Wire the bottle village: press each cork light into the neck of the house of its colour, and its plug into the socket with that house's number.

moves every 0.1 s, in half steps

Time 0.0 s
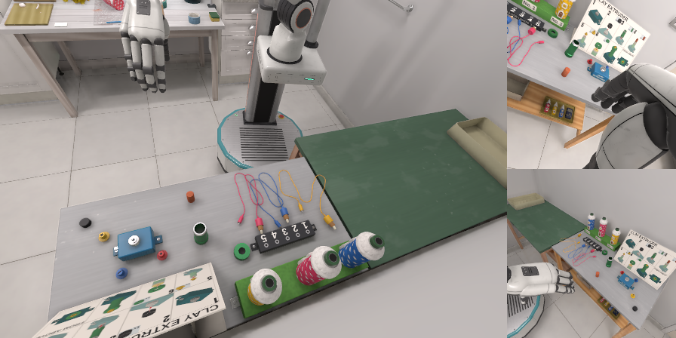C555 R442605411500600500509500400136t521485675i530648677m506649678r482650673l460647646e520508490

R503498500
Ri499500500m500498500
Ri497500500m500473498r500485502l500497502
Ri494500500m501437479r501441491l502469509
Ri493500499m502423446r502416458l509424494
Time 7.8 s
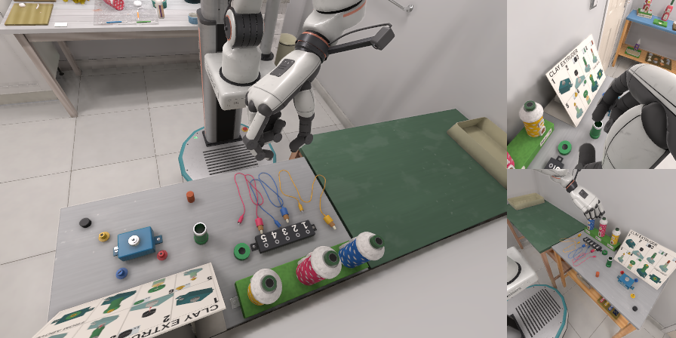C555 R524586318518591462410500456022t524536655i524598656m509562606r486557594l470556584e506499453

R498526501e500532500
R498532501e500536500
R498542501e502540499
R500548500e500540497
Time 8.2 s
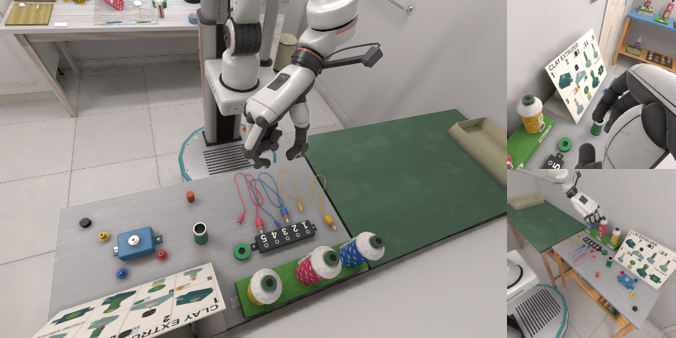C555 R524594318518591462410500456022t524536655i524598656m509562606r486557594l470556584e506507453

R500548500e502542496
R498544501e502542499
R500540503e500540500
R500538503e500540500
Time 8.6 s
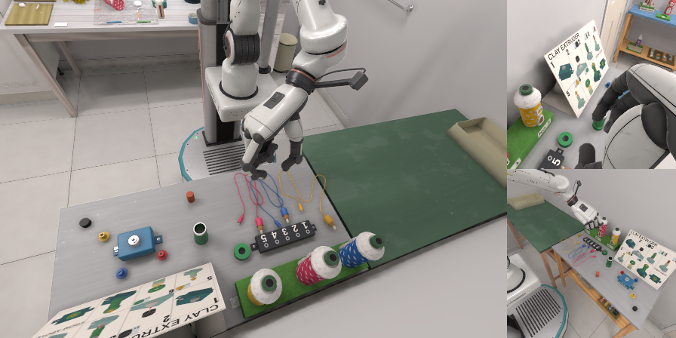C555 R524604318518591462410500456022t524536655i524598656m509562606r486557594l470556584e506516453

R498538501e500540500
R498538501e500540500
R498538501e500540500
R498538501e500540500
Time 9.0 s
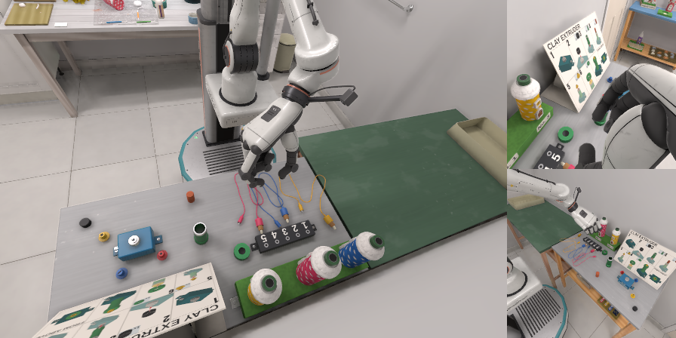C555 R524613318518591462410500456022t524536655i524598656m509562606r486557594l470556584e506525453

R498536501e500540500
R498538501e500540500
R500540500e500540500
R500540500e500540500
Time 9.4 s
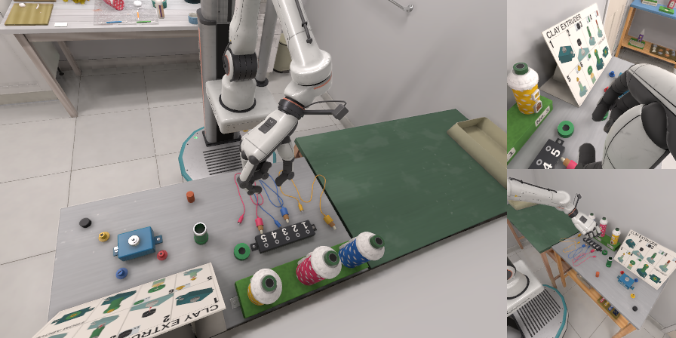C555 R524622318518591462410500456022t524536655i524598656m509562606r486557594l470556584e506534453

R498536501e500540500
R500536503e500540500
R498540501e500540500
R498540501e500542500
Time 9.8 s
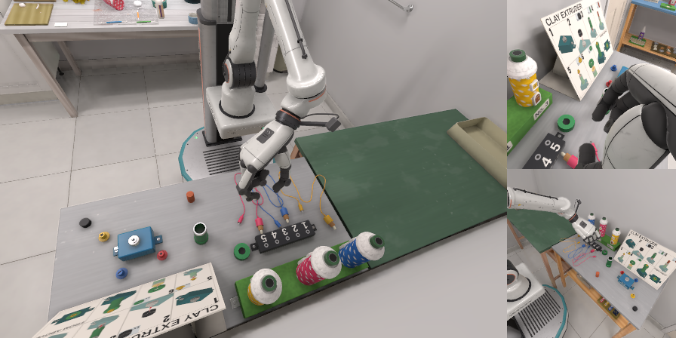C555 R524630318518591462410500456022t524536655i524598656m509562606r486557594l470556584e506542453

R498542501e500542500
R500538500e500542500
R500538500e500542500
R500540503e500542500
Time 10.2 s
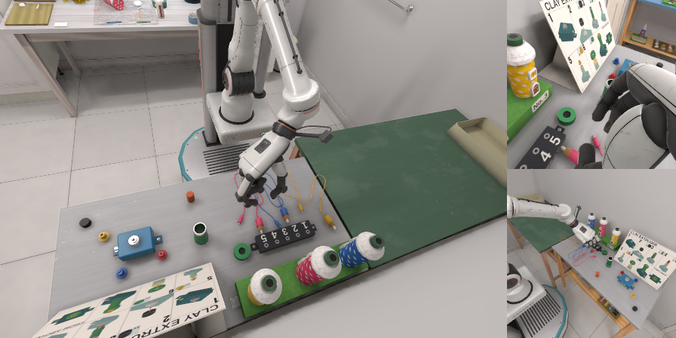C555 R524639318518591462410500456022t524536655i524598656m509562606r486557594l470556584e506552453

R500540503e500542500
R500542500e500542500
R500542500e502542499
R498540501e500542500
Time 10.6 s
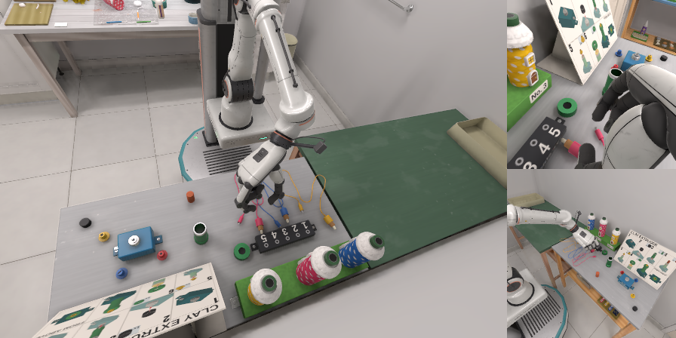C555 R524649318518591462410500456022t524536655i524598656m509562606r486557594l470556584e506561453

R498538501e500540500
R498538501e500540500
R498538501e500540500
R498538501e500540500
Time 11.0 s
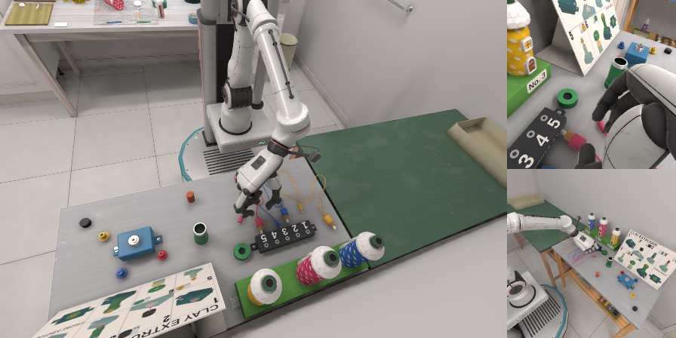C555 R524656318518591462410500456022t524536655i524598656m509562606r486557594l470556584e506570453

R500532500e500540500
R500526500e500540503
R498518501e500528503
R498510501e500514500
